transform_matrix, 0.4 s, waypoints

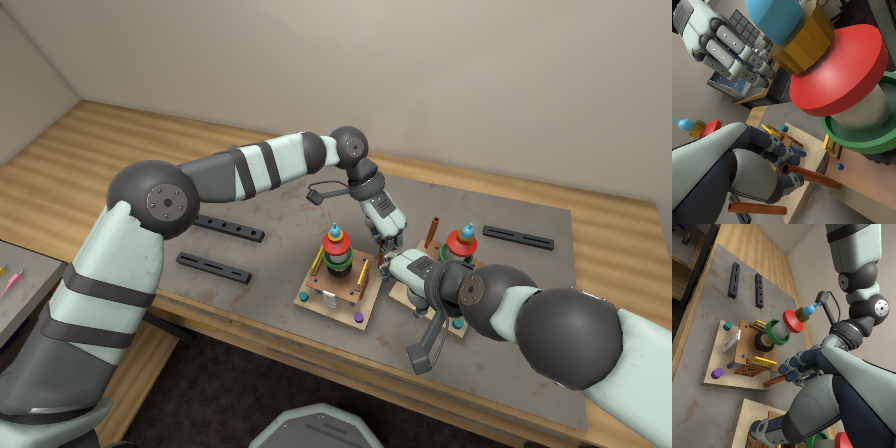R 412 -96 204, 0 1 -100, 65 76 1, 59, tips 12 4 104, 20 75 105, 5 75 105, -8 34 56. L 525 -39 141, 0 -5 -100, 50 86 -4, 5, tips 12 -30 104, 20 -47 105, 5 -47 105, -8 -37 47. Base. Camera 219 -87 675, 50 23 -83, 32 -94 -7
right matrix: -0.763 0.646 0.002 0.412 0.646 0.763 0.005 -0.096 0.002 0.005 -1.000 0.204; gripper: 0.059; thumb: 0.012 0.004 0.104; index: 0.020 0.075 0.105; middle: 0.005 0.075 0.105; ring: -0.008 0.034 0.056
left matrix: -0.863 0.505 -0.004 0.525 0.504 0.862 -0.047 -0.039 -0.021 -0.043 -0.999 0.141; gripper: 0.005; thumb: 0.012 -0.030 0.104; index: 0.020 -0.047 0.105; middle: 0.005 -0.047 0.105; ring: -0.008 -0.037 0.047
base: 0.000 0.000 0.000

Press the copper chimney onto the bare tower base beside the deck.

right ring: -0.008 0.034 0.055
left matrix: -0.863 0.505 -0.004 0.525 0.504 0.862 -0.047 -0.039 -0.020 -0.042 -0.999 0.138; gripper: 0.000; thumb: 0.014 -0.045 0.099; index: 0.018 -0.039 0.102; middle: 0.005 -0.039 0.101
